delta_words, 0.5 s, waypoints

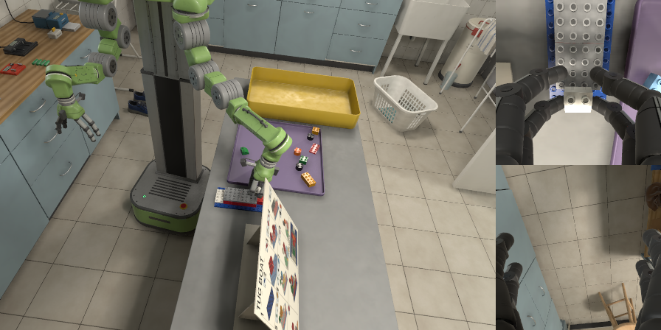R -609 937 1047, 0 100 0, 97 0 -24, 126, tips 18 -74 147, 18 74 147, -18 74 147, -18 -74 147. L 105 966 821, -20 98 2, 9 0 100, 22, tips 19 19 146, 18 -19 147, -18 -21 147, -18 21 147. Base. Camera 1044, 6 71 70, 100 -8 0

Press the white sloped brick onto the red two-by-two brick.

R right 0 L right 12 down 1 near 1 tipaway 0 open 1t500501500i500500500m500527488r500472488 B500500500
